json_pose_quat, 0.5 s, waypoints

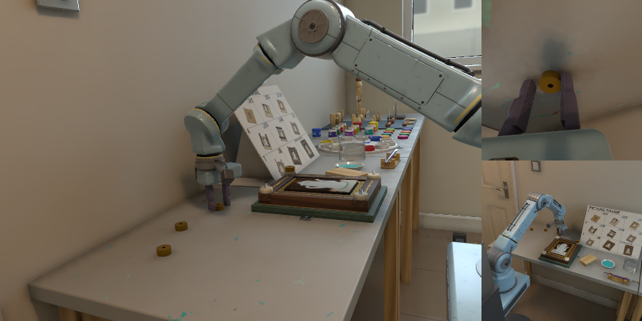R 673 -85 16, 0 1 -100, 40 91 1, 34. Base. Camera 203 691 304, 44 -87 -20, -90 -43 -7
{"arm": {"position": [0.673, -0.085, 0.016], "rotation": [0.001, -0.207, -0.978, -0.004], "gripper": 0.034}, "base": [0.000, 0.000, 0.000]}

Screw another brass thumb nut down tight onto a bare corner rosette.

{"arm": {"gripper": 0.001}}
